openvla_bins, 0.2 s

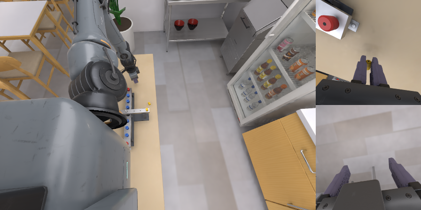R 377 532 556, 21 40 89, 9 90 -42, 94. L -162 -180 960, 8 40 91, -36 -84 40, 14. Base. Head 85 65. Camera 1694, 0 -43 -90

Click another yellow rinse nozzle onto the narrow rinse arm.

128 128 128 128 128 128 255 129 146 98 112 87 113 0 128 128 128 128 128
